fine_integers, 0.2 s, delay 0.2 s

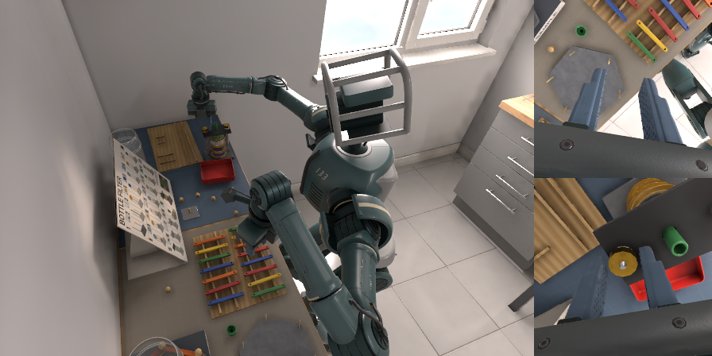R 528 -426 170, 0 0 -100, -100 -1 0, 31. L 303 287 340, 13 -11 -98, -65 -76 0, 32. Base. Camera 296 734 979, -2 -72 -69, -100 2 2
52833,-42643,16991,-22237,22102,4,3136,30320,28710,34030,28828,-10540,2498,3241,0,0,0

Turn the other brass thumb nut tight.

52837,-42672,17006,-22235,22097,-7,105,30313,28686,34053,28829,-10539,2499,3241,-2,4,0
